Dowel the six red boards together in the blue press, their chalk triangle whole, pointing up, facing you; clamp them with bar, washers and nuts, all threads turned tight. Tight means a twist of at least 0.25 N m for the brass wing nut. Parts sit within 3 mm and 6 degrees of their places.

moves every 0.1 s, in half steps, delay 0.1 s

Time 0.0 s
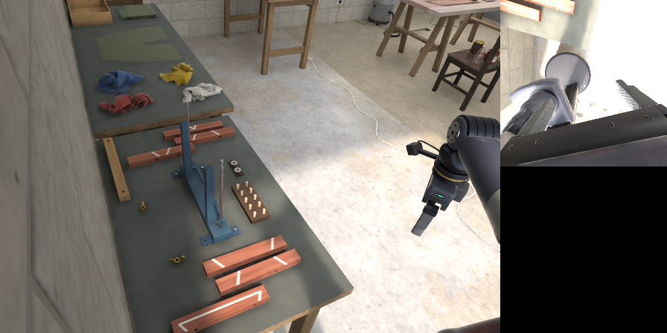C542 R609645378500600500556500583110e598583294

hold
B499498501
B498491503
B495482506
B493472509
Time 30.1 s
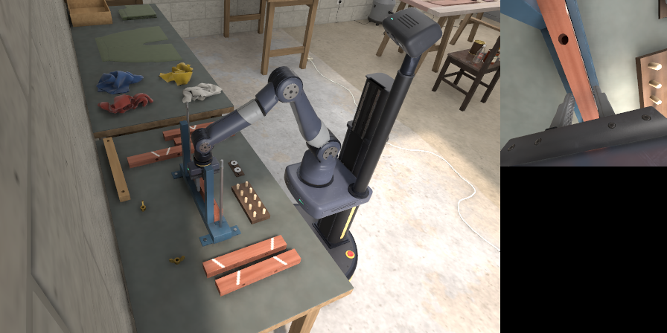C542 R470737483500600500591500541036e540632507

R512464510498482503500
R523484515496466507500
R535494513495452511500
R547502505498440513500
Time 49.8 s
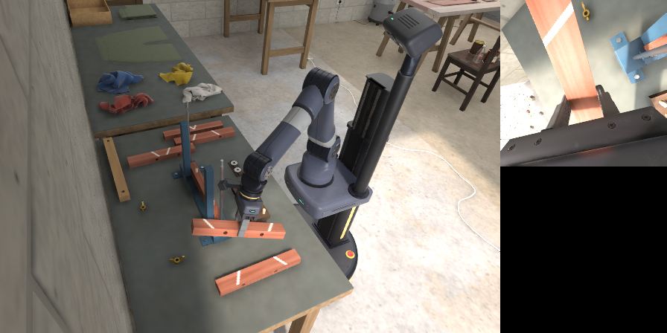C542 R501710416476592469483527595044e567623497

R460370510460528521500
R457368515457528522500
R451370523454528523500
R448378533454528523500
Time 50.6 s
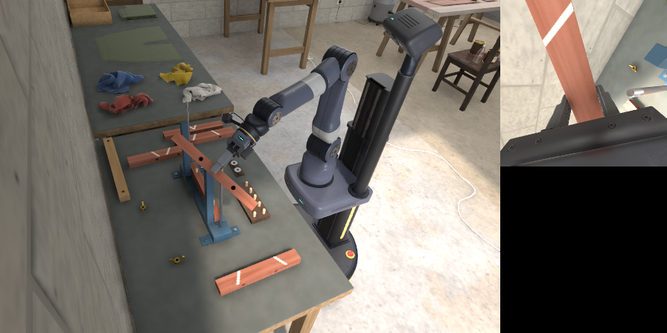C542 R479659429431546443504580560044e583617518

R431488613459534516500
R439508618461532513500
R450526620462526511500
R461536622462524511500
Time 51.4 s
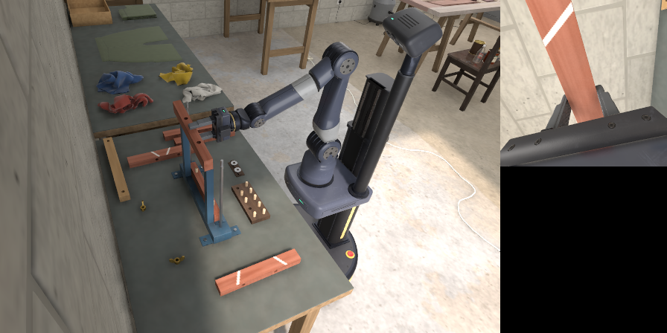C542 R460667476409503458501600506044e581617521

R505530522492502502500
R502520508
R500510500
R500504500
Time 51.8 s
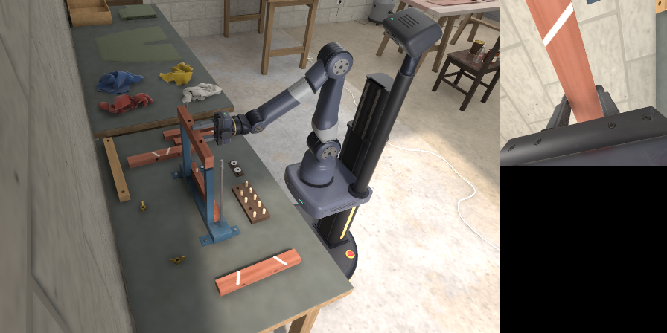C542 R461672480409500459500600500044e578617520

hold
hold
R502502501497500501500
R503506502
R505510503498500499500
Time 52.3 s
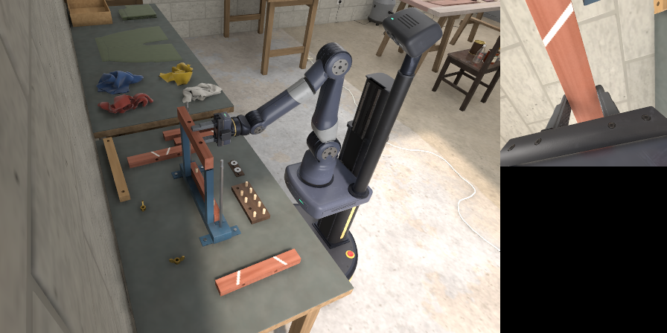C542 R461673480409500459500600499044e577617520

R505510503
R503508502
R502506501
hold
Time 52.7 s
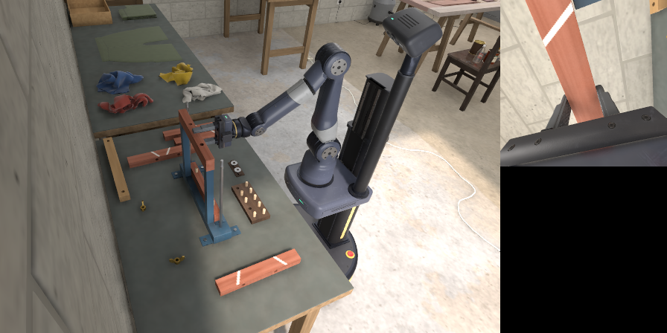C542 R462675480409500459501600499044e576617520

R500500500
hold
hold
R500500500500498500511
hold
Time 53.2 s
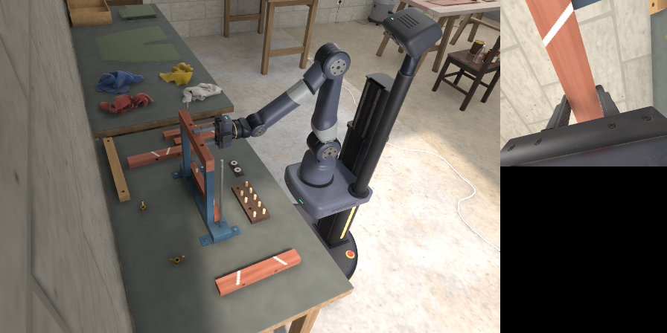C542 R462676480409500459501600499044e576617520

hold
hold
hold
hold
hold
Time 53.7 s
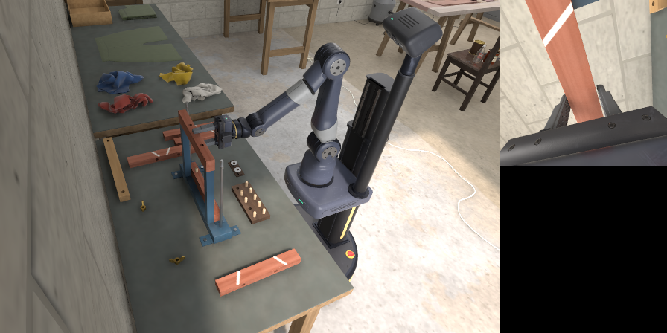C542 R462676480409500458501600499055e576617520

hold
R505498503
R513498506
R524498511
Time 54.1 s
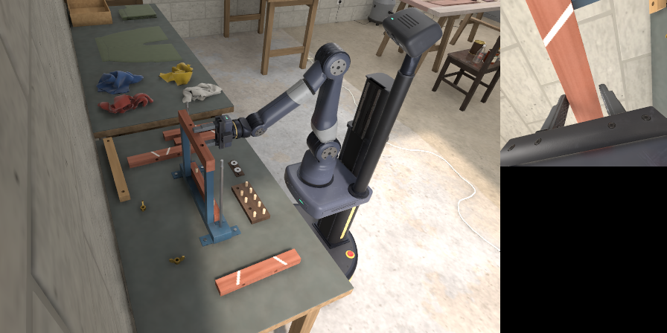C542 R463676481409500458501600499055e577617520

R538498518501502498500
R536496519504504491500
R514492512513510477500
R494492501519512467500
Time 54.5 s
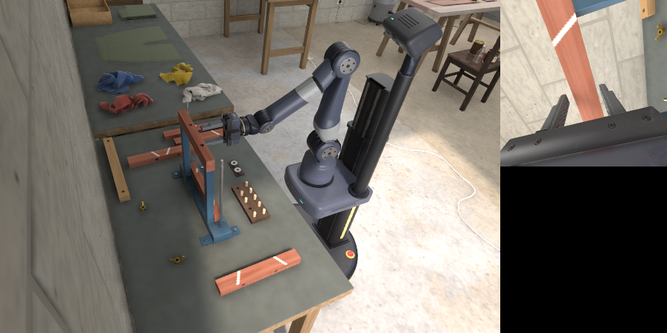C542 R469675484408509462509600504055e588616523

R489492498522512459500
R489492498522512455500
R492494495522508452500
R492494495521504449500
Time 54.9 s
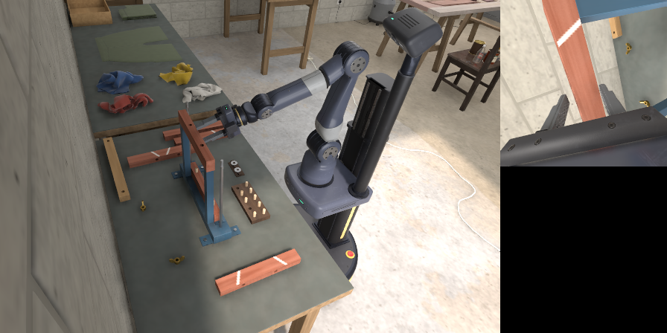C542 R467673483414544473540590517055e592616524

R493494493521502447500
R493492496520500444500
R493492496521498442500
R495494497520498444500
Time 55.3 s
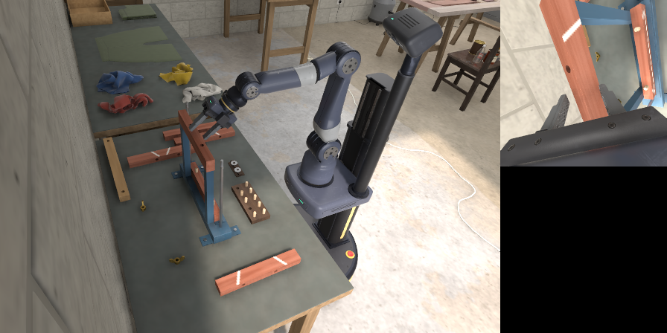C542 R465671481439577482572563530055e581617520

R494494498518498443500
R493494500518496443500
R493494500517496444500
R497496501515496448500
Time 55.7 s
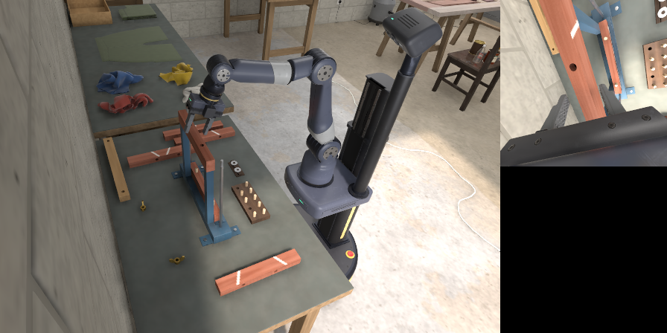C542 R464670480477597493589524538055e558623512

R501500503512496456500
R499514504508498469500
R501538503505498484500
R503546502
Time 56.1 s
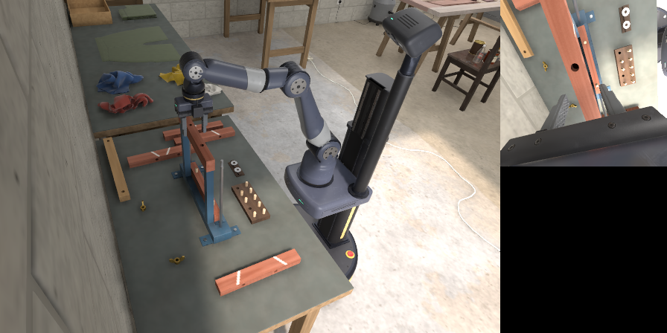C542 R463673480500600500591500541055e543630507

R503532502
R501514503
hold
R502500501
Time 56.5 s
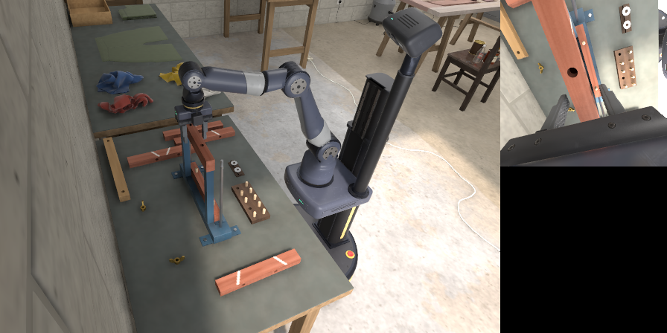C542 R463678480500600500591500541055e544630508

hold
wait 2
R502498501500500500460
R502498501500500500460
R501500503500500500460
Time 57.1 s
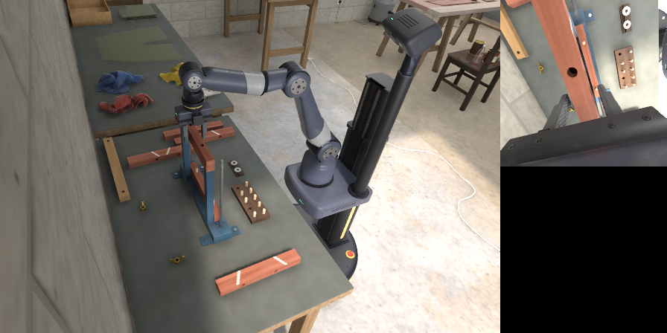C542 R464678480500600500591500541041e544630508

R501500503500500500460
hold
hold
R502498501
R502492501
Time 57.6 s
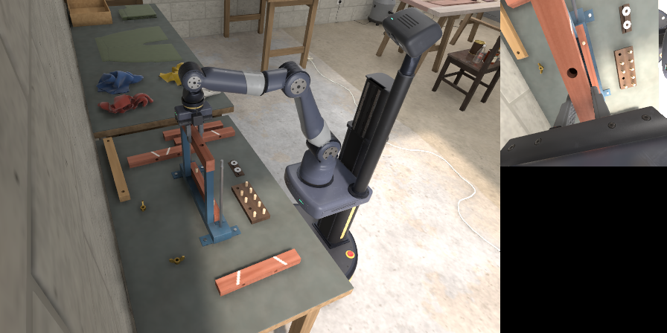C542 R463678480500600500591500541028e544630508

R503488502
R511484505
R524486511
R540488519
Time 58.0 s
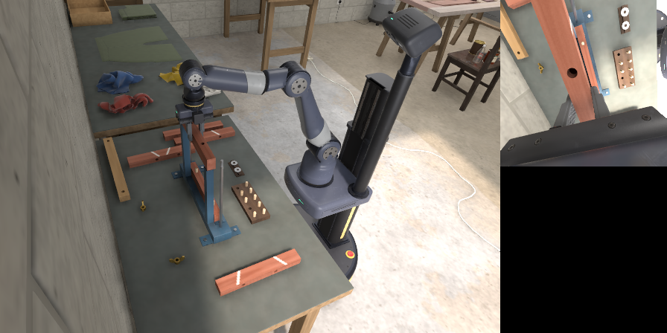C542 R466676481500600500591500541028e546629508

R548498525
R536526519
R516556508
R503582502
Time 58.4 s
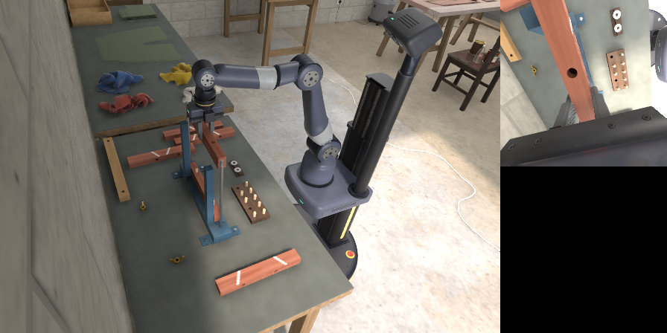C542 R472682485500600500591500541028e554624511

R500592500
R498602499
R498604499
R498602499
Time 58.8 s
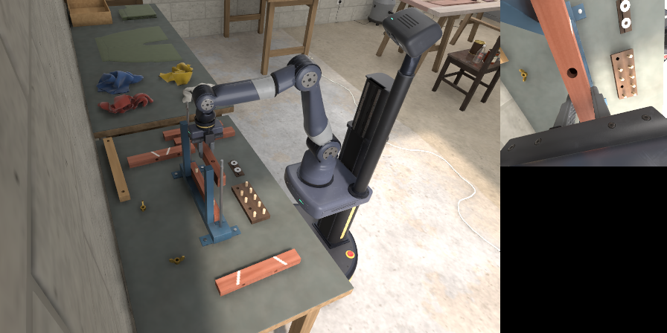C542 R472704484501600500591499541028e551626510

R498594499
R496578499
R496560499
R497540501
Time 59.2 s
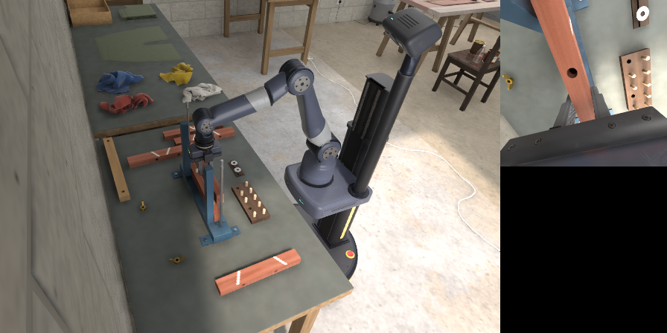C542 R471722484500600500591499541028e545629509

R500522500
R502508501
hold
hold
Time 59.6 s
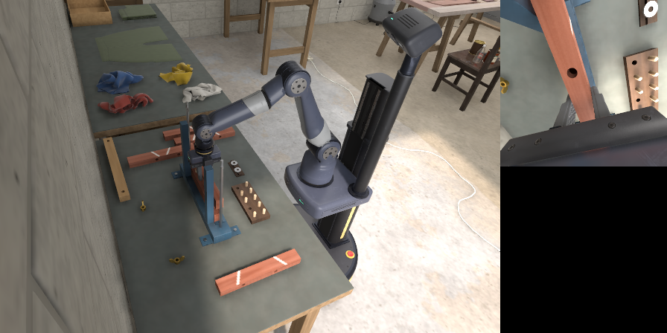C542 R471726484500600500591500541028e544630508

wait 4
R502496501
hold
hold
hold
R500498500
R498502499
R497504498499500502500
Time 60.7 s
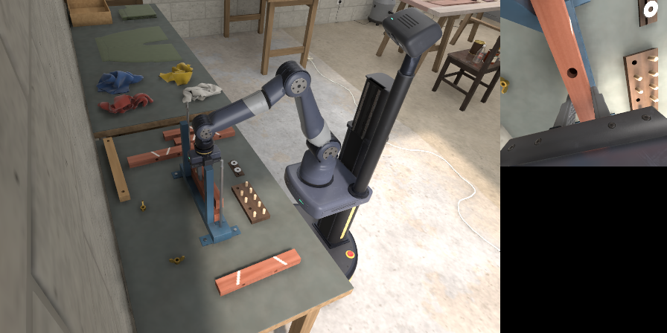C542 R471726484500600500591500541028e544630508

R497506498
R497506498
R497508501
R499508502
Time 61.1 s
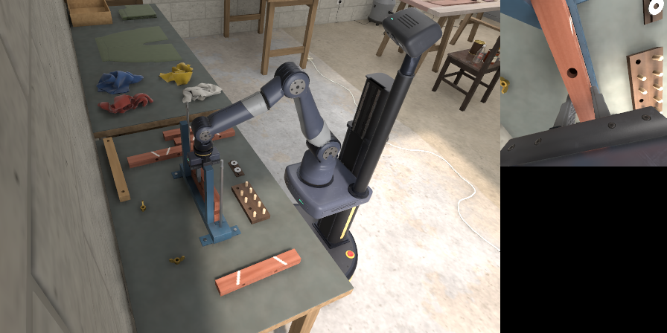C542 R470728483500600500591500541028e543631507

R502508501
R502508501
R500510500
R499510502
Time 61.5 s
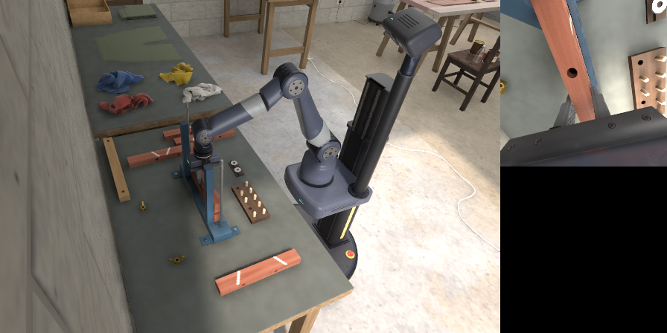C542 R470730483500600500591500541028e542631507

R500508500
R500508500
R500506500
R500504500
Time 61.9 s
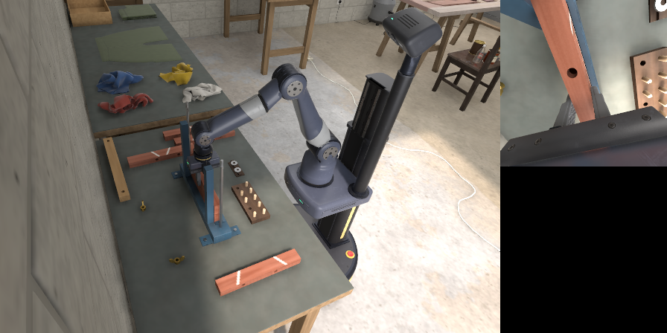C542 R470733483500600500591500541028e541632507

hold
hold
R502498501
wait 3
R500500500500500500510
R500500500500500500508
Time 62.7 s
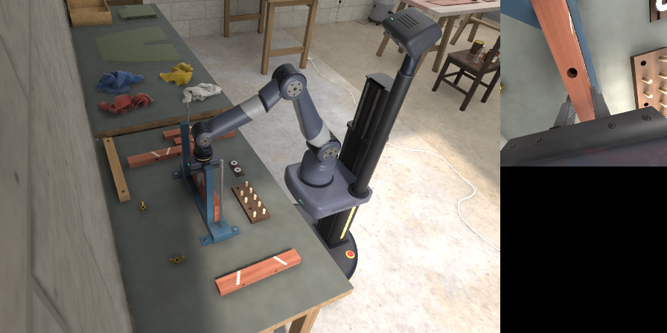C542 R470733483500600500591500541028e541632507

R502498501
hold
R502496501
R501492503
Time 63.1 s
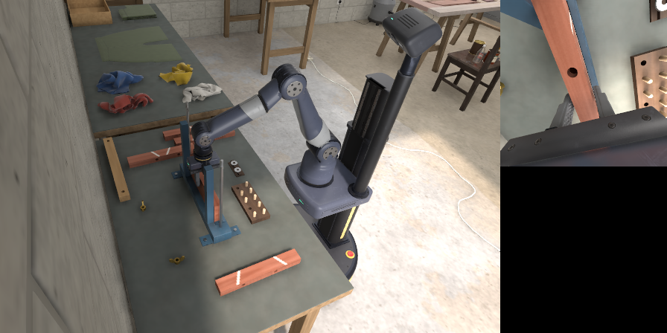C542 R470732483500600500591500541036e541632507

R501480503
R502464501
R502452501
R502444501
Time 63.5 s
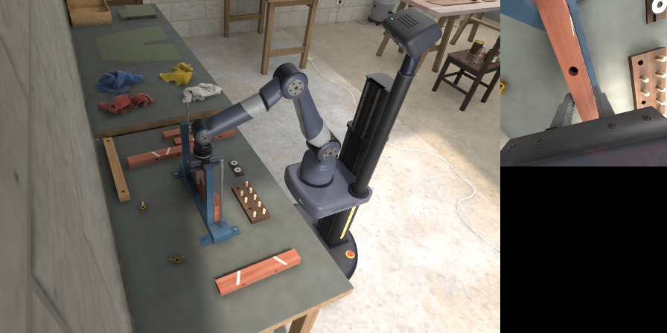C542 R470727483500600500591500541036e543630508

R506452506499494502500
R519472515496476507500
R536496521496456509500
R550510518498440513500
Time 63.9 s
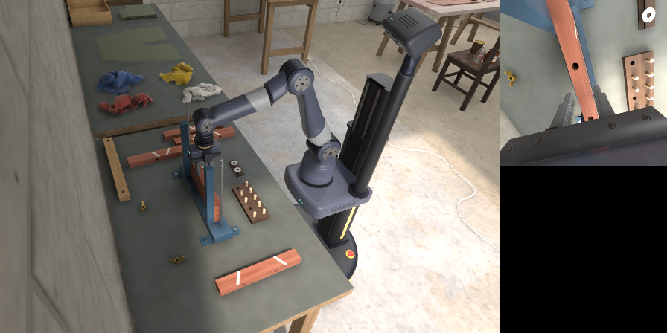C542 R472719485496600498585504552036e551626511

R563520510502430516500
R573530498504420519500
R579542489506416520500
R582550484508412520500
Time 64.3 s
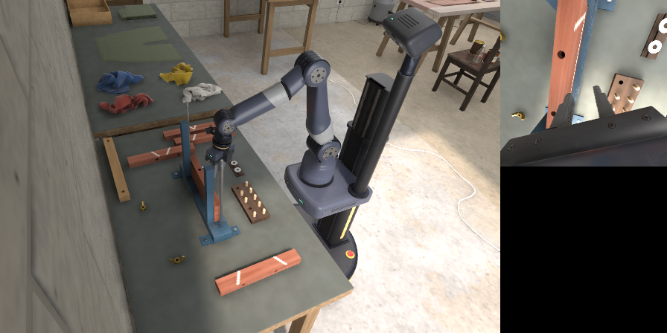C542 R486725486485599495545512589036e564620514

R582554480510412521500
R581556479509414523500
R575556480509420523500
R560552484508432520500
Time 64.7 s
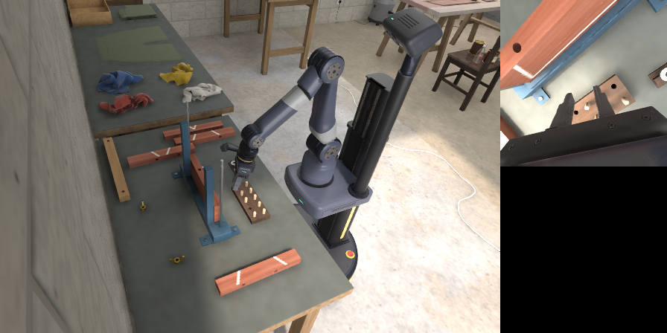C542 R504737482474596488481507598036e572618514

R541546489506452513500
R520542494503476507500
R506536499
R500526500
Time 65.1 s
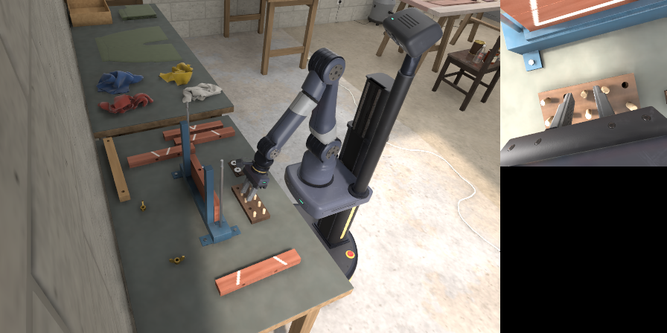C542 R511747479470594484452500588036e568620511

R499514502
hold
hold
hold
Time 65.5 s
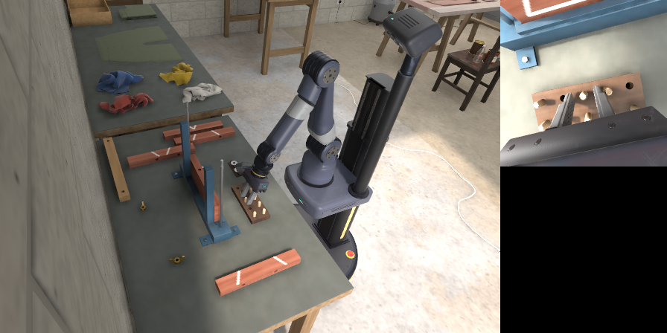C542 R511750480470594484453500588036e566620510

R500498500500500500464
hold
hold
hold
hold
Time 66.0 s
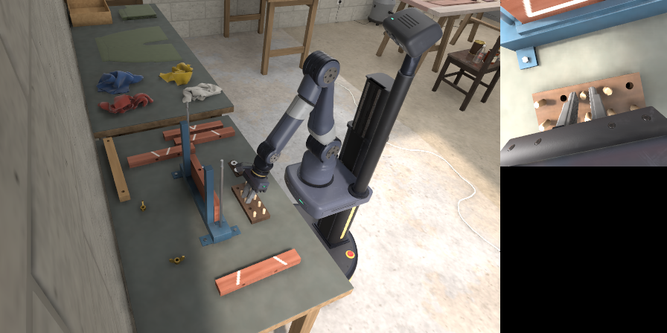C542 R511749479470594484453500588012e566620510

hold
R500498500
R500492500
R501480503
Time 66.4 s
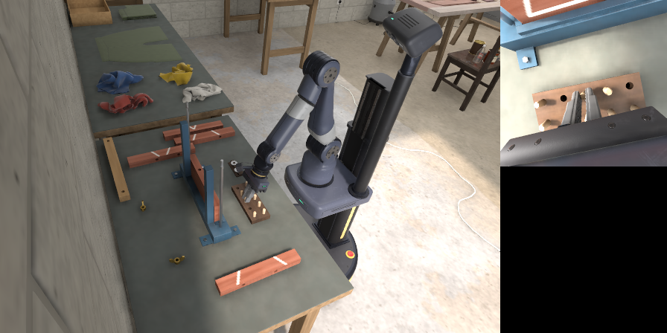C542 R511749479470594484453500588011e566620510

R501464503
R492452497
R469438489
R444428480
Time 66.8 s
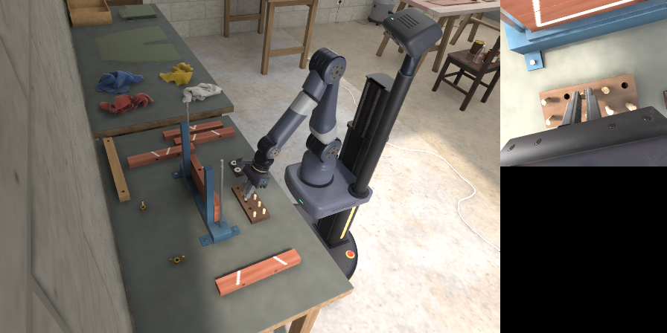C542 R510741479470594484453500588011e574618515

R425418472
R415414469499498502500
R411416468
R411430468
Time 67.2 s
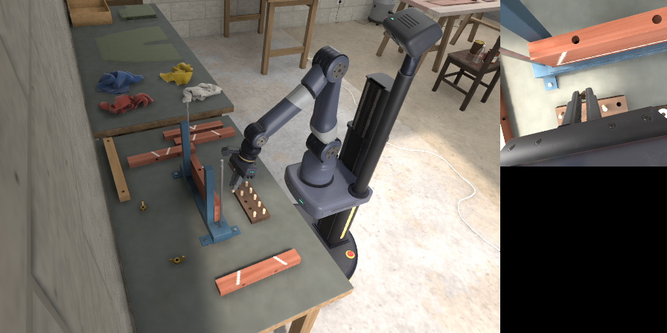C542 R493723473470594483452500588011e572618514

R415454469
R434482476500498500500
R467504488
R491512499500500500500
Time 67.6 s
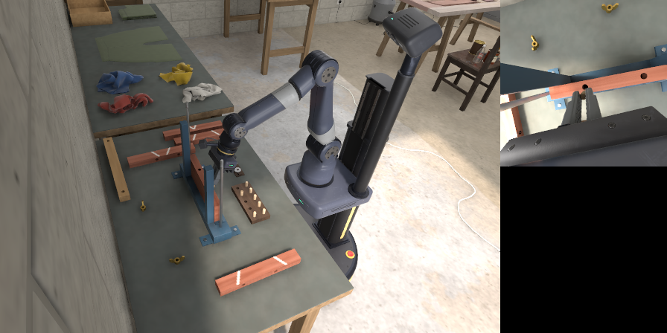C542 R477715467470594483451500587011e563621510

R502508501
hold
hold
hold
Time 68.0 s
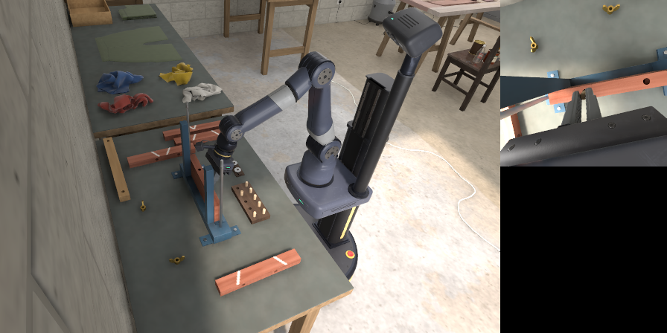C542 R477717466470594483451500587011e562621510

R499500502
R499504502
R499508502
R500510500
R500510500
R502510501
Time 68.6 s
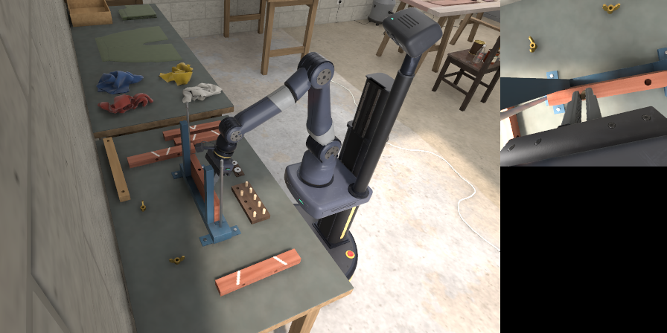C542 R477719466470594483451500587011e561622509

R501510503
R499510502
R500510500
R500510500
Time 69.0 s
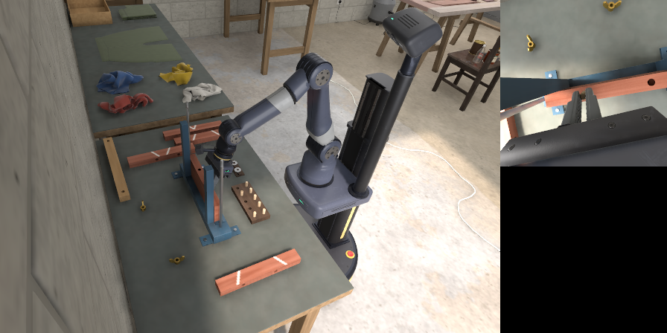C542 R477721466471594483451500587011e560622509

R500512500
R499510502
R499506502
hold
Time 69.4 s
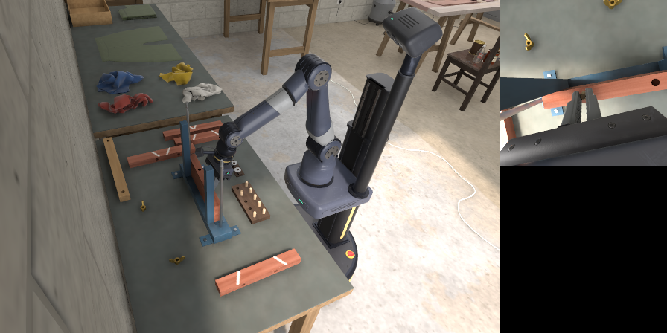C542 R477723466471594483451500587011e559623508

hold
R500500500
hold
hold
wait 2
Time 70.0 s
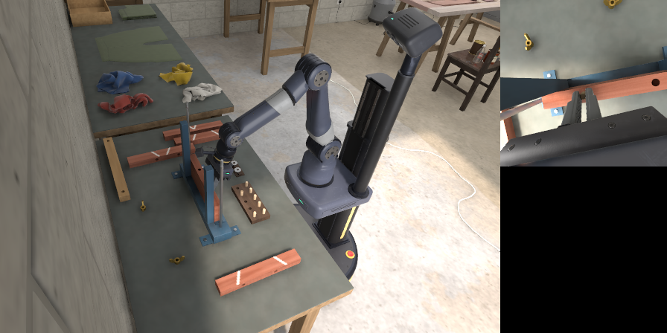C542 R477723466470594483451500587011e559623508

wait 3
R500500500500500500517
hold
hold
R501498503
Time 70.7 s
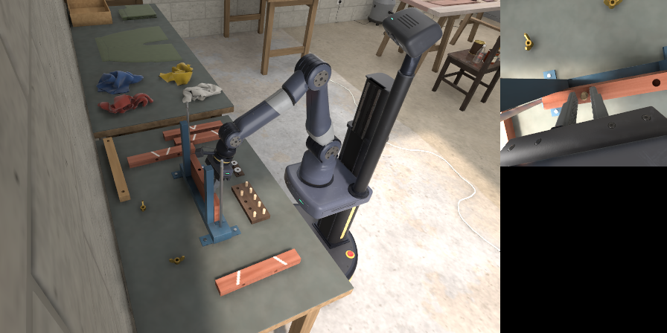C542 R477723466471594483451500587028e559623508

hold
R501494503
R502486501
R502468501
R504456505
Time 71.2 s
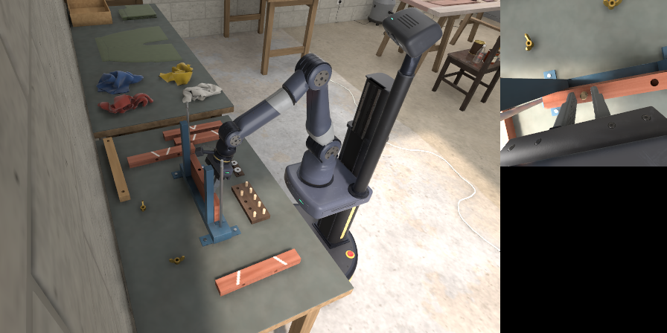C542 R477721466471594483451500587028e561622509

R525478528499506502500
R549514556499512502500
R567542573499514502500
R576556581500516500500
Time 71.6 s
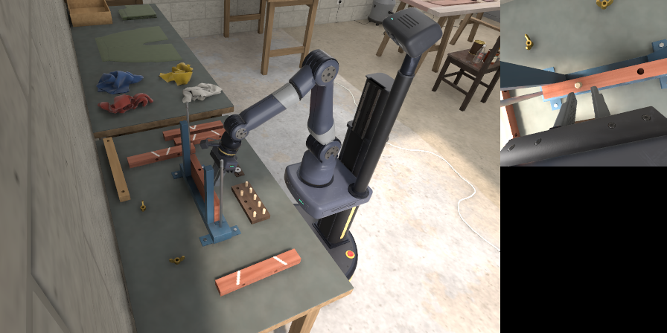C542 R484719474469594484456500590028e569619514

R578562582501516498500
R581564581501516498500
R578562575501516498500
R572558569501514498500
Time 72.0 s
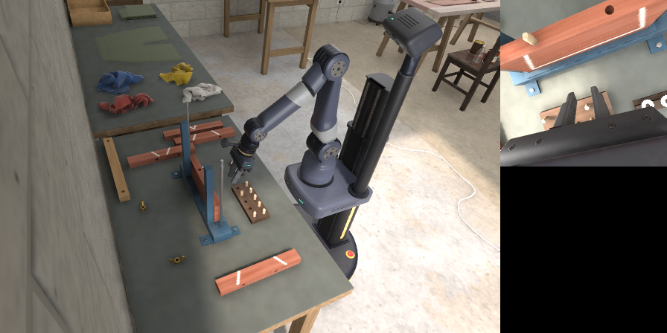C542 R500733492467594488467500594028e577617519

R558556554501512498500
R539552535500510500500
R520544518
R506536509
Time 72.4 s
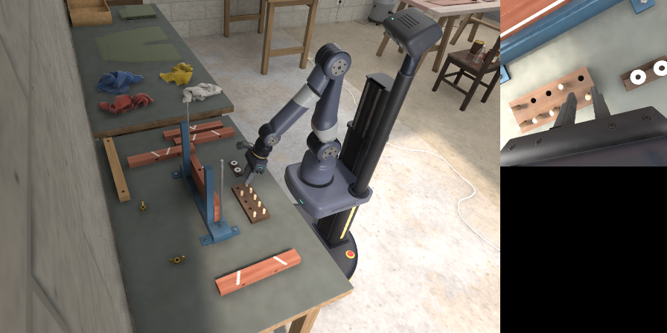C542 R511745502467594491475500597028e574618519

R501524503
R502514501
R500506500
hold
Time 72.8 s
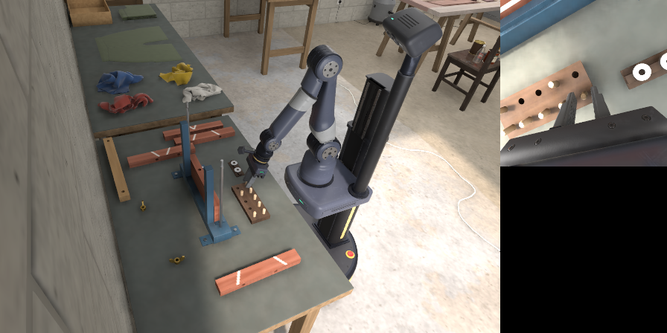C542 R512749502467594491475500597028e569619518

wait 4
R500500500
hold
hold
R500500500500500500472
hold
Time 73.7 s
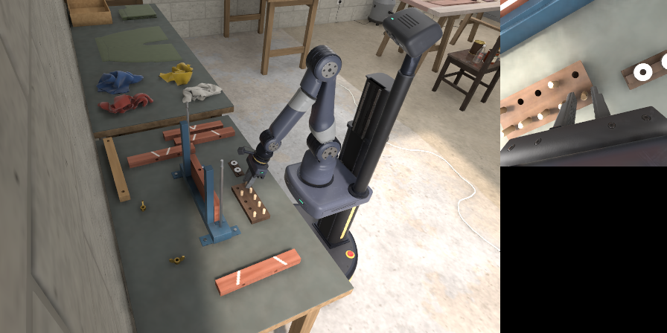C542 R511750502467594491475500597027e569619517

hold
hold
hold
R500494500
